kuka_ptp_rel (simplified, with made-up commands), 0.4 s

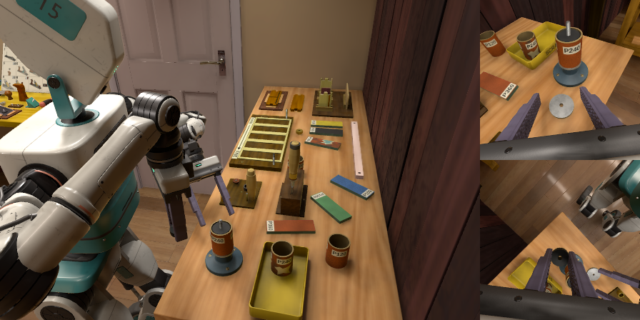R joints 119 54 -84 114 -61 109 -143, 355 -232 220, 0 0 -100, -48 88 0, 31. L joints 53 40 -62 137 -132 68 30, 394 -15 61, 41 -63 -66, -84 -55 0, 78. Torso joints 331. Base. Camera 538 -739 705, -8 84 -53, 100 7 -4

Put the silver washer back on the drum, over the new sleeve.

R: PTP_REL {A1 0.04, A2 -0.06, A3 0.00, A4 0.01, A5 0.03, A6 0.00, A7 0.07}
R: GRIP(27.3)
L: PTP_REL {A1 -0.55, A2 0.70, A3 -0.09, A4 0.20, A5 -0.43, A6 -0.36, A7 -0.09}
